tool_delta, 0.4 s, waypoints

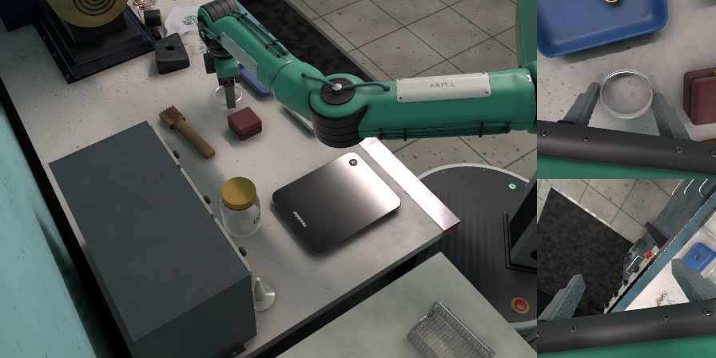R 163 592 1158, 0 100 0, -22 0 -98, 110. L -115 868 911, 0 100 0, 21 0 -98, 67. Camera 893, -2 80 60, 100 2 0

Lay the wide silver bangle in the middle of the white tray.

R500500500500500500500 L531515439500500492490
